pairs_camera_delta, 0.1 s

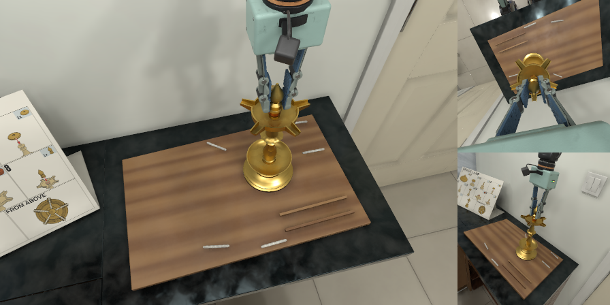R 82 -95 528, 5 54 84, -98 17 -5, 24. Base. Camera 657, -5 -55 -83

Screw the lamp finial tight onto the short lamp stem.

position x=+0 y=-2 z=+1 rotation rx=+1.3 ry=+14.1 rz=+22.3 grip=-13 | base forward=+0 left=+0 turn_left=+0.0
